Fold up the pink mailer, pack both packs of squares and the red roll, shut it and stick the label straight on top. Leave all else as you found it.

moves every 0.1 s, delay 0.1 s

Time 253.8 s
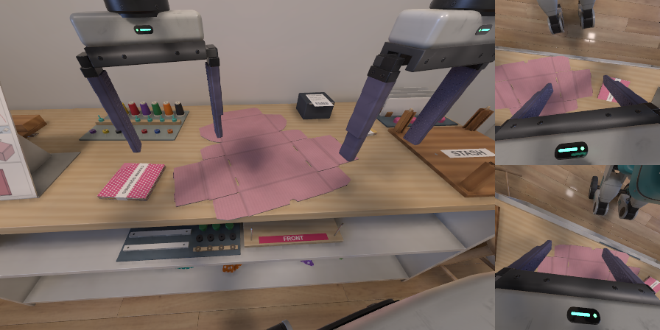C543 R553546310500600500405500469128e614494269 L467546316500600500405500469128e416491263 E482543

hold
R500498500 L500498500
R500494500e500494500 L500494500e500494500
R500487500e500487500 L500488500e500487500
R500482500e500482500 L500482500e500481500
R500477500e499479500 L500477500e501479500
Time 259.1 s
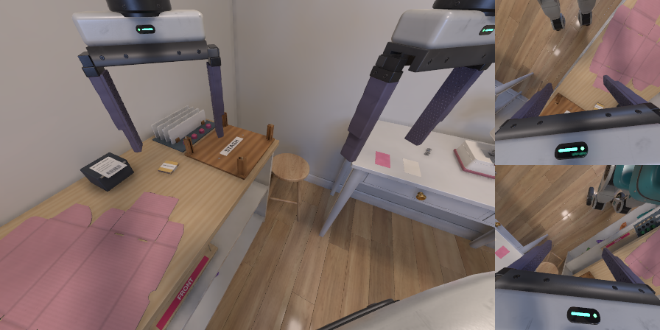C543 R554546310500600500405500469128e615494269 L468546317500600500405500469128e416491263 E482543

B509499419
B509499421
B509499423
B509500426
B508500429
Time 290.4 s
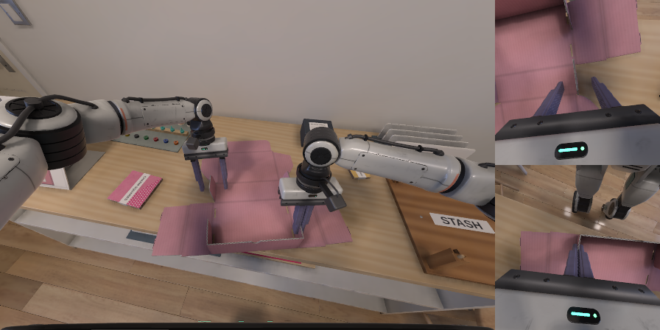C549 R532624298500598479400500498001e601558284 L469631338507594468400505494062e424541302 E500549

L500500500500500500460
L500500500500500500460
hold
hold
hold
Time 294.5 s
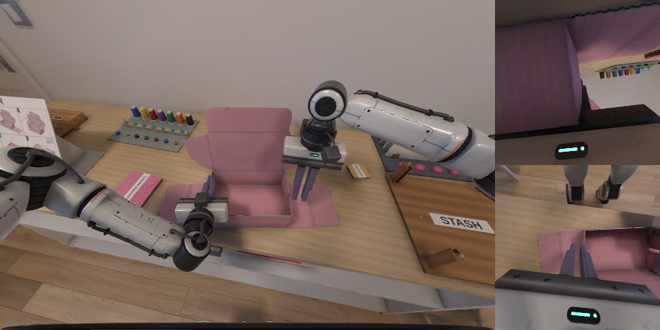C549 R536609317498599484404502526001e599551289 L468620342499533594400501499002e407557294 E500549

R554512519507542495500e535496471
R553512519507543495500
R551513518507543495500 L498505502
R544519512505540496500
R532524506503534498500
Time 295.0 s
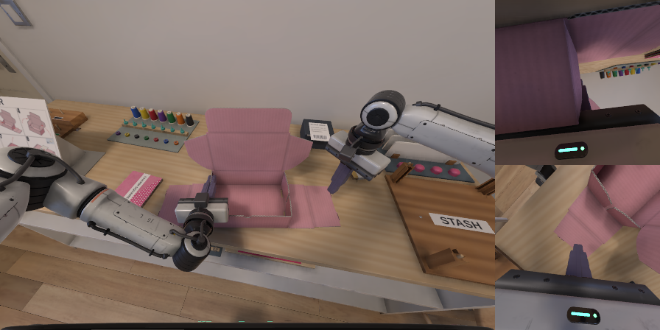C549 R564616326499600498452501588000e615550274 L468621342499533594400501499002e407557294 E500549

R521529501501530499500
R516532499500529499500
R510525498500522499500
R504511499
R501502500500502500500
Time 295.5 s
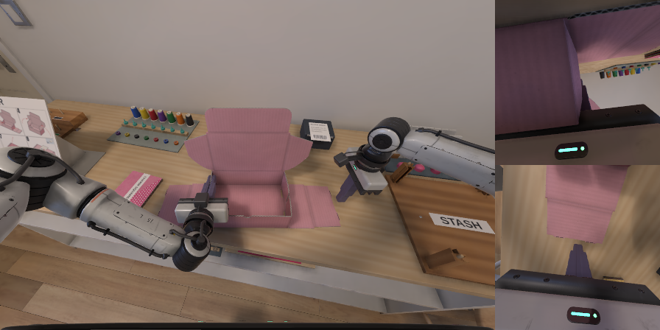C549 R573630326500600500500500600000e619555267 L468621342499533594400501499002e407557294 E500549

hold
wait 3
R499500501
hold
hold
R500502501
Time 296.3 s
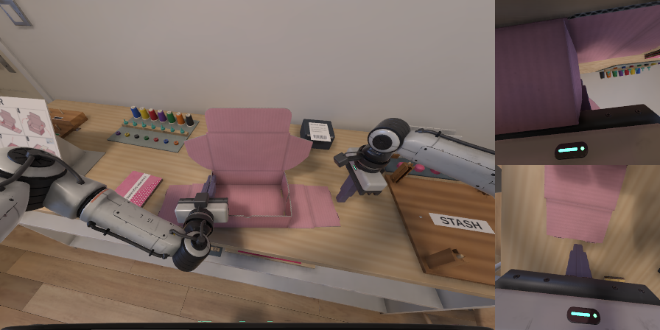C549 R574630326500600500500500600000e619555267 L468621342499533594400501499002e407557294 E500549

R499510500500500499500
R498517498500501498500e498503502
R494513498
R490503500
R491494500
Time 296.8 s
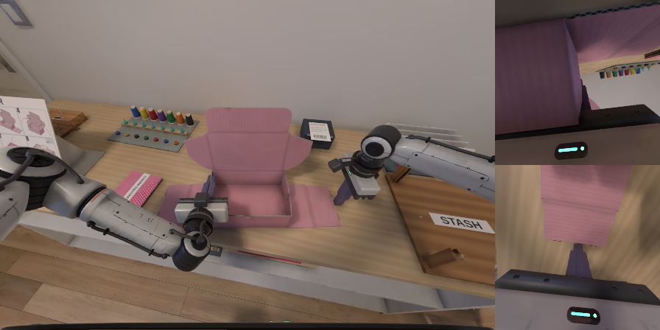C549 R572634325502600500501500600000e618556268 L468620342499533594400501499002e407557294 E500549

R493485501
R490478501500499501500
R485475501
R485476500
R488479500
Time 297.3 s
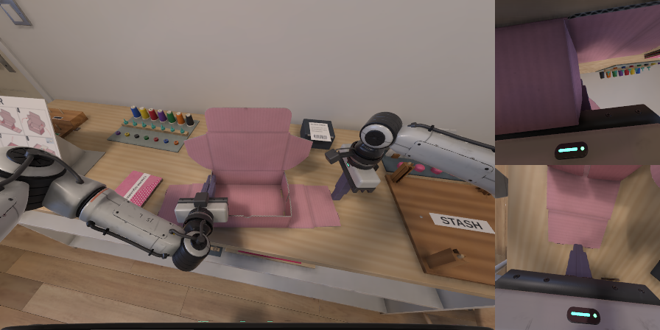C549 R566623325502600500501500600000e617553271 L468620342499533594400500499002e407557294 E500549

R504491500
R520505501
R522521500
R514530500
R505529501
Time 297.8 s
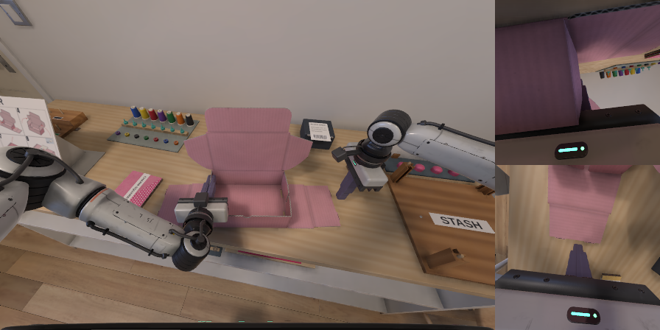C549 R572628325502600500501500600000e619554268 L468620342499533594400500499002e407557294 E500549

R499521501e497504502
R495511500
R493500501
R493489500500500501500
R491481500500500503500
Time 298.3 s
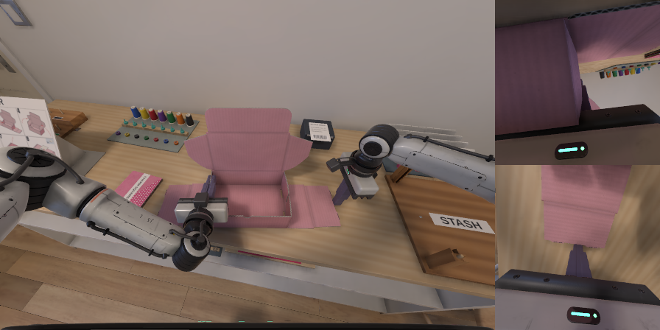C549 R571633325502600500501500600000e618556269 L468621342499533594400500499002e407557294 E500549

R485477501500500506500
R484478501500500509500
R484484500500500513500
R483490500500500517500
R482497501500500520500
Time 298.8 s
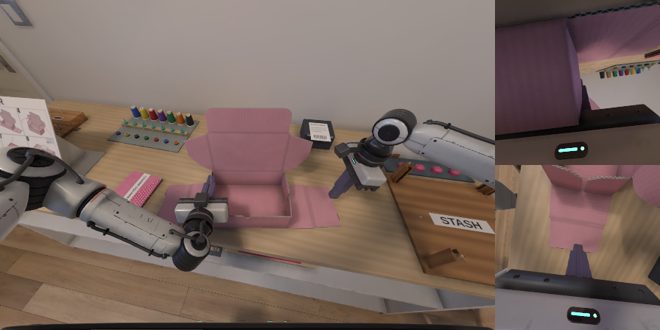C549 R564623325486599501501500600000e620553267 L468621342499533594400500499002e407557294 E500549

R482504501500500520500
R483512501502501519500
R486518501505502517500
R490520501507503513500
R494517501508503509500
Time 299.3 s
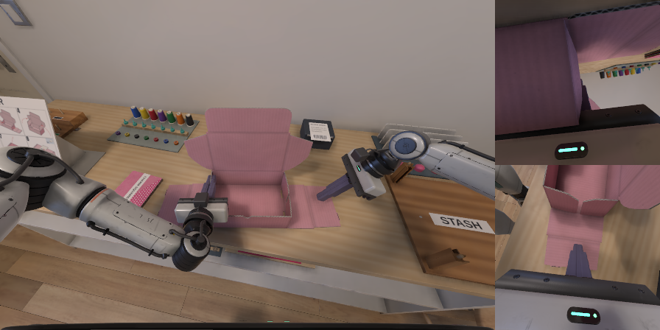C549 R555628326453588506503495600000e624557259 L468621342499533594400500499002e407557294 E500549

R494502501515498502500
R495486503524491494500
R493480504532483487500
R492481506537477483500
R490483506538475480500
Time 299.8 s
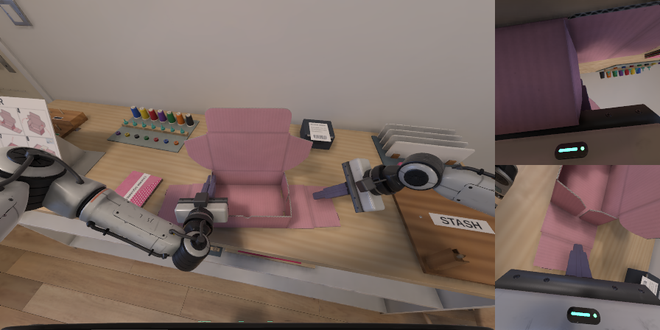C549 R552624327456583534484455588000e629554249 L468621342500533594400500499002e407557294 E500549

R490484506538477479540
R490486505536479480540e501508486
R491489504534481479540e500516484
R494492505532485481540e499517484
R495494505530488485540
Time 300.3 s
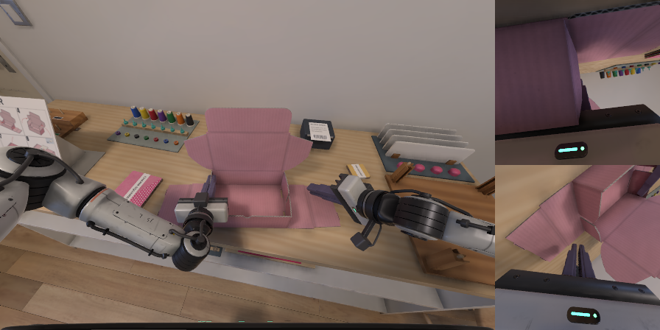C549 R546617329464563569434430529017e630556241 L468621342499533594400500499002e407557294 E500549

R494498506523491495527
R492502508514495505500
R487501509506498508500
R480496509
R474492510500500497500
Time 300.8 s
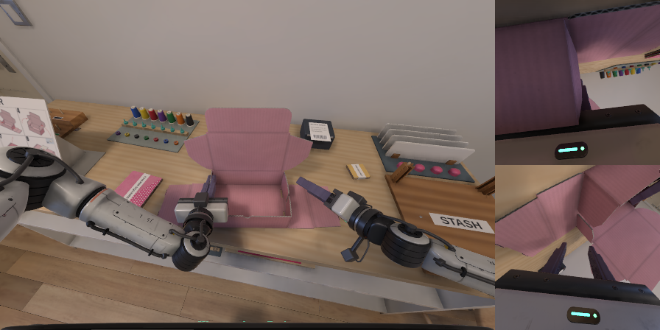C549 R541616332457541580432427501054e628565235 L468621342499533594400500499002e407557294 E500549

R472492511500500490500
R473493510500500485500
R476494509500500482500e477515540
R480497506499500479500
R485500503499500476495
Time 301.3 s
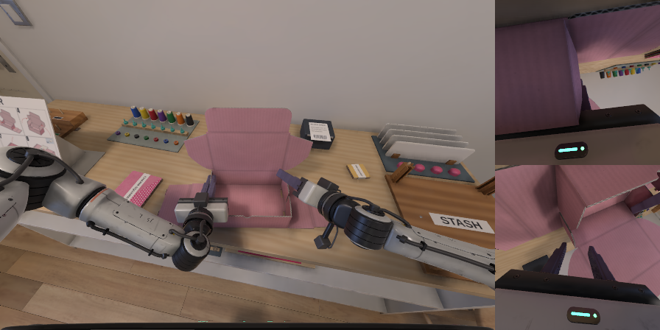C549 R527612337468550581416445501054e619574251 L468620342499533594400500499002e407557294 E500549

R490504501499500475500
R494507500500500476489
R497510500500500477500
R499511500500500477496e471506523
R501512501500501482500
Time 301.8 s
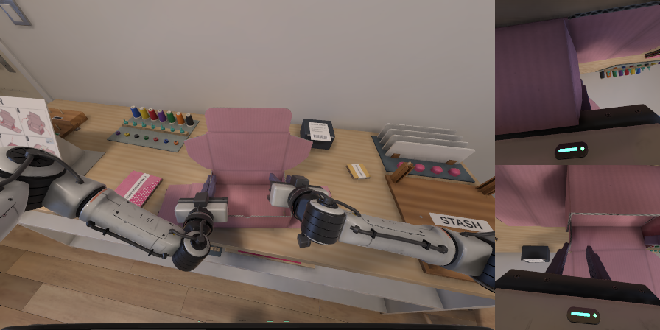C549 R523615337493559580401487500039e602582267 L468620342499533594400500499002e407557294 E500549

R503514501499501491500
R505518501499500497500
R505521500
R507523500498500500500
R511522500495500499460
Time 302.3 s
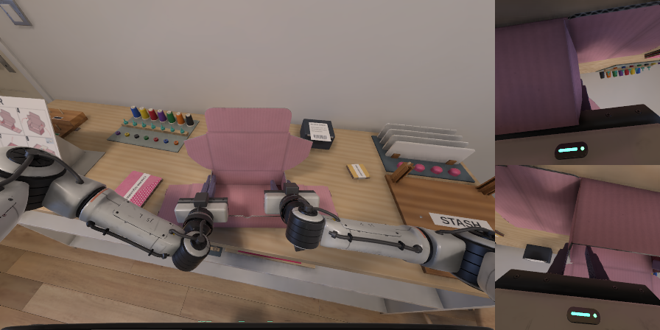C549 R525624337501560580400501501039e597584270 L468620342499533594400500499002e407557294 E500549

R510516501495500499500
R504507501
R501502500
hold
hold
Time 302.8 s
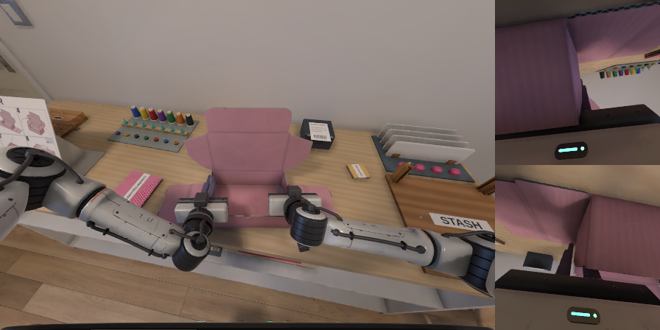C549 R528629337502564577400502501010e600584268 L468620342499533594400500499002e407557294 E500549

hold
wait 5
R501501500500500499518
hold
hold
R500501501
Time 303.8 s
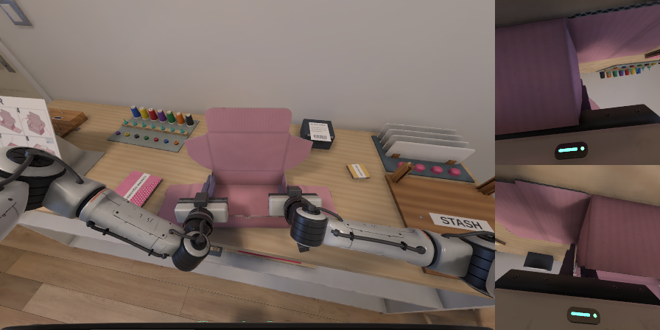C549 R528629337502564577400501501020e600584268 L468620342500533594400500499002e407557294 E500549

R499496500
R498481497e502493506
R499465494e503489509
R500458492e502489510
R505461492499502502480e503490507
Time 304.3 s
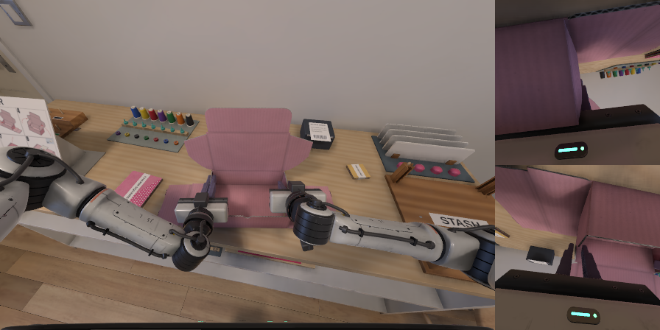C549 R528619335502564577400502501020e600581270 L468621342500533594400500499002e407557294 E500549

R524475493494511510500e515489496
R543489494489520518500e527487483
R551495493487524521500e533484475
R550495493486525521500
R547499493485526520500
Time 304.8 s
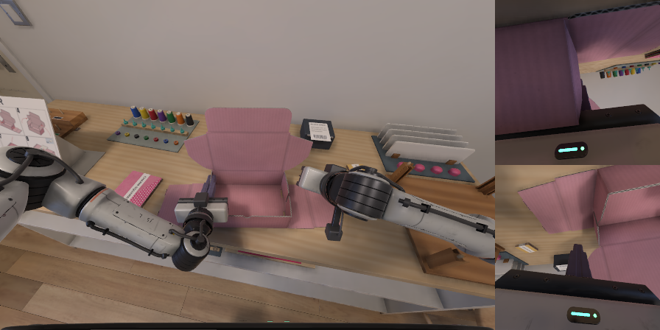C549 R546609331504576564408478531000e611574265 L468621342500533594400500499002e407557294 E500549

R543505494484528519500
R535516495483531516500
R528526495481533512500
R522532496479534510500e489509510
R521534495478536510500
